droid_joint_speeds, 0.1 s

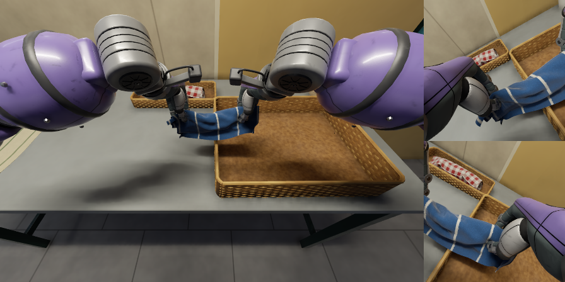R joints 110 44 -74 122 54 -86 77, 512 -80 177, 0 13 -99, 100 0 0, 2, tips 16 40 122, 21 57 124, 4 57 124, -12 54 122. L joints 106 41 -69 122 52 -91 79, 511 73 181, 1 -13 -99, -100 -4 0, 0, tips 15 -42 123, 21 -55 126, 4 -52 125, -13 -47 121. Torso joints 383. Base. Head 0 49. Camera 179 0 460, 66 0 -75, 0 -100 0

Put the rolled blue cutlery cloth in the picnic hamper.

[0.00, 0.00, 0.00, 0.00, 0.00, 0.00, 0.00, 1.00, 0.000, 0.000, 0.000, 0.000, 0.000, 0.000, 0.000, 0.000, 0.000, 0.000, 0.000, 0.000, 0.00, 0.00, 0.00, 0.00, 0.00, 0.00, 0.00, 1.00, 0.000, 0.000, 0.000, 0.000, 0.000, 0.000, 0.000, 0.000, 0.000, 0.000, 0.000, 0.000, 0.000, 0.000, -0.042, 0.00, 0.00, 0.00]
